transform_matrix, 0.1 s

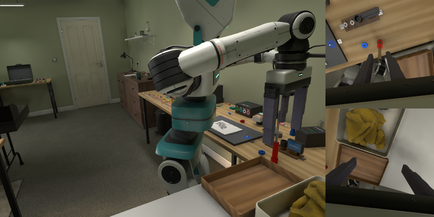R 369 -400 336, 0 0 -100, -57 -82 0, 128. L 421 45 217, 0 0 -100, 57 -82 0, 36. Base. Camera 271 -979 576, -37 88 -29, 93 36 -7
right matrix: 0.823 -0.569 0.001 0.369 -0.569 -0.823 -0.001 -0.400 0.001 0.000 -1.000 0.336; gripper: 0.128
left matrix: 0.822 0.570 0.001 0.421 0.570 -0.822 0.005 0.045 0.003 -0.003 -1.000 0.217; gripper: 0.036
base: 0.000 0.000 0.000

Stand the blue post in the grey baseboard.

left matrix: 0.822 0.570 0.002 0.421 0.570 -0.822 0.003 0.045 0.004 -0.001 -1.000 0.198
